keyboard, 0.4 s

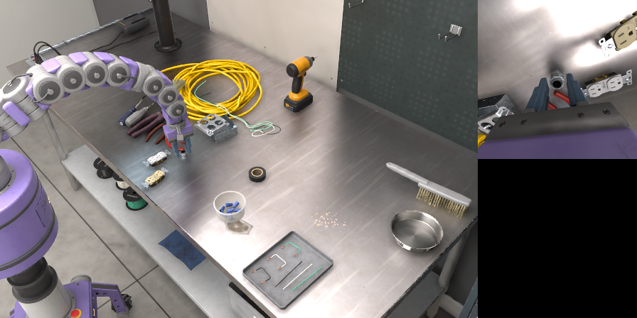R -285 1139 1328, 1 100 1, -91 1 -41, 36. Base. Camera 1178, -4 67 74, 100 7 0

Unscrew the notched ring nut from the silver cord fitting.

> f1 e48
